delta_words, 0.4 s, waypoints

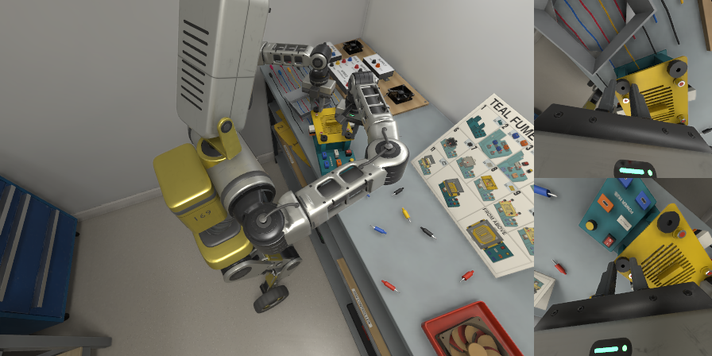R 224 685 625, 0 100 0, -86 0 50, 24. L 126 685 773, 0 100 0, 87 0 -50, 24. Base. Camera 1640, -9 83 55, 99 10 0

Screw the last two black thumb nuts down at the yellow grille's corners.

R right 0 ccw 35 open 15 L right 0 ccw 35 open 15 B500500500
